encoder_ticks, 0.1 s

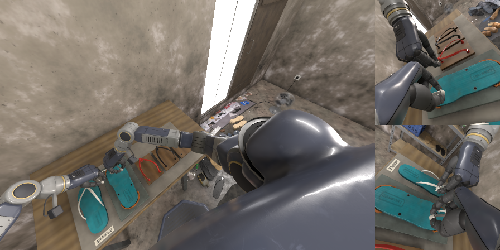R joints 6 42 -59 72 60 -65 -41, 454 109 959, 0 4 -100, 7 100 4, 0, tips 16 36 124, 25 55 125, 7 45 62, -10 43 56, -22 42 51. L joints 67 65 -103 88 101 -53 -63, 445 200 958, 1 -5 -100, -28 96 -5, 1, tips 15 -35 125, 16 -57 125, 7 -45 62, -10 -43 56, -22 -42 51. Torso joints 722. Base. Camera 95 -41 1575, 50 -35 -79, -58 -82 0
2116,2529,1379,2872,2732,1309,1582,0,16,36,124,25,55,125,7,45,62,-10,43,56,-22,42,51,2813,2790,871,3052,3192,1441,1335,1,15,-35,125,16,-57,125,7,-45,62,-10,-43,56,-22,-42,51,722,0,0,2048

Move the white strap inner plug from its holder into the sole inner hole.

2131,2492,1365,2892,2707,1324,1580,0,19,54,116,20,37,116,7,45,62,-11,43,56,-21,41,51,2840,2769,843,3069,3168,1457,1330,0,16,-49,120,19,-42,119,7,-45,62,-10,-43,56,-22,-42,51,722,0,0,2048
